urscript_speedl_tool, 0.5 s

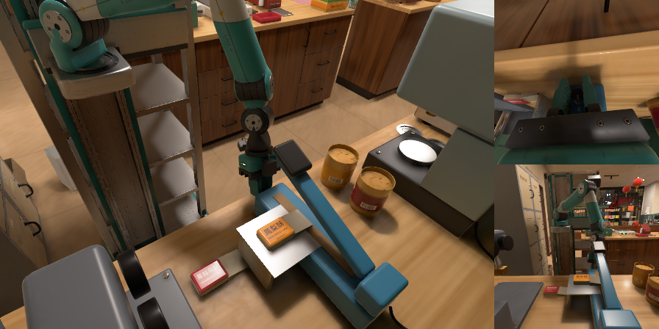R 63 547 504, 10 93 -34, 81 12 57, 21. Camera 588, 3 67 74, 100 -5 0

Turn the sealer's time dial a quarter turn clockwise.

speedl(in_tool([0.000, 0.001, 0.000, -0.66, 0.00, 0.24]), a=5)
rq_move(255)
